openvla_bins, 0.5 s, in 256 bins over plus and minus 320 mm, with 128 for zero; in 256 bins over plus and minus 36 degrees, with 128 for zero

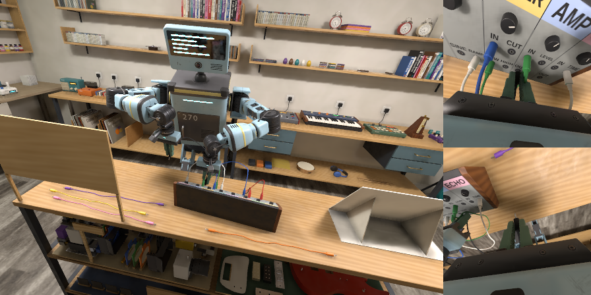R -250 26 983, -5 79 61, -96 -21 19, 11. L -78 167 1011, -17 87 46, -98 -21 3, 11. Base. Camera 719, 8 -88 -47

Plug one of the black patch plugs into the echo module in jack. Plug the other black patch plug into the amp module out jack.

128 128 128 128 128 128 0 127 132 127 127 128 128 0 128 128 128
